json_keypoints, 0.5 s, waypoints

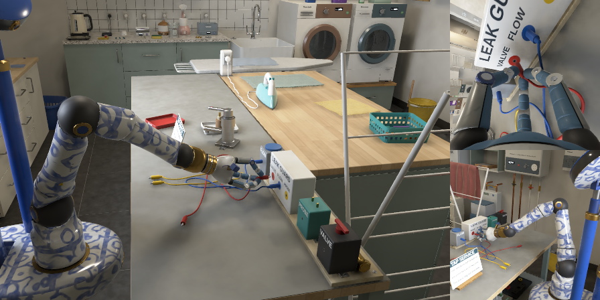R 654 54 53, 92 5 -39, -39 -1 -92, 7, tips 0 -20 148, 8 1 145, -7 1 145. Base. Camera 390 -1007 634, 14 90 -41, 99 -15 2
{"arm": {"points": [543.8, 48.2, 99.8, 659.4, 54.7, 65.6, 648.8, 54.3, 40.5], "thumb": [0.0, -20.2, 147.5], "index": [8.0, 0.8, 145.0], "middle": [-6.7, 0.8, 144.7]}, "base": [0.0, 0.0, 0.000]}

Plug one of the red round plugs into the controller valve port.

{"arm": {"points": [554.8, 51.1, 101.1, 669.8, 57.2, 65.0, 659.4, 56.8, 41.0], "thumb": [0.0, -17.1, 146.1], "index": [-7.9, -3.1, 136.0], "middle": [8.1, -3.9, 136.6]}, "base": [-0.1, 0.2, 0.000]}
